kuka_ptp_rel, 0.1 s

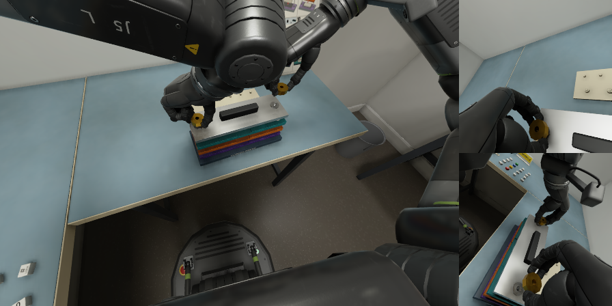R joints 111 58 -73 99 126 -87 -45, 459 -212 161, 0 0 -100, -7 100 0, 23, tips 15 28 124, 24 66 125, 6 66 125, -10 43 55, -22 42 50. L joints 142 2 -105 105 -76 100 -38, 424 -4 126, 0 1 -100, -65 -76 0, 23, tips 15 -27 124, 24 -66 126, 6 -65 125, -10 -40 62, -21 -39 56. Torso joints 143. Base. Camera 180 -18 398, 46 -13 -88, -20 -98 4

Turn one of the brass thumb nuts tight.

R: PTP_REL {A1 -0.20, A2 0.07, A3 -0.05, A4 0.12, A5 -0.11, A6 0.18, A7 -0.10}
R: GRIP(8.2)
L: GRIP(8.1)
L: SET_ring({ring_x 0.1, ring_y -0.5, ring_z -1.4})
